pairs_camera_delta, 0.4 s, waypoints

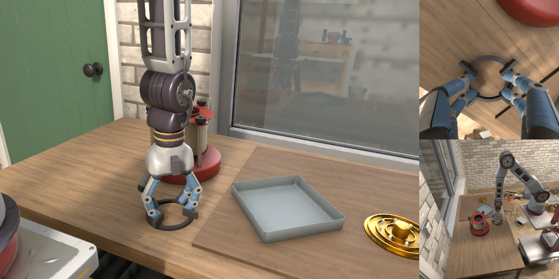R -83 141 632, -4 92 39, 93 -11 35, 45, tips 17 -30 146, 18 30 146, -18 31 146, -18 -31 146. Camera 402, 4 -92 -39

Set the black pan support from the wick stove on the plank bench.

position x=+0 y=+1 z=+0 rotation rx=+0.0 ry=-0.1 rz=+0.0 grip=+8 thumb thumb_x=+0 thumb_y=-6 thumb_z=+0 index index_x=+0 index_y=+5 index_z=+0 middle middle_x=+0 middle_y=+6 middle_z=+0 ring ring_x=+0 ring_y=-5 ring_z=+0
